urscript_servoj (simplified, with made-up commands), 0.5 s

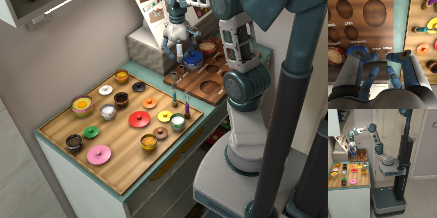R joints 54 -36 13 104 0 63 -58, 504 -252 959, 0 0 -100, 77 63 0, 36, tips 0 -28 157, 27 0 157, 0 27 158, -27 0 157. Torso joints 556. Base. Camera -188 668 1838, 46 -53 -72, -80 -60 -7
servoj([0.9505, -0.6247, 0.2234, 1.8077, -0.0018, 1.1075, -1.0083])
rq_move(198)
set_thumb([0.000, -0.028, 0.157])
set_index([0.027, 0.000, 0.157])
set_middle([0.000, 0.027, 0.158])
set_ring([-0.027, 0.000, 0.157])
set_torso([0.556])
set_base([0.000, 0.000, 0.0000])

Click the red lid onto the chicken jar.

servoj([0.7766, -0.7485, 0.0981, 2.0270, -0.0096, 1.0171, -0.7041])
set_middle([0.000, 0.028, 0.157])
set_base([0.000, 0.000, -0.0007])
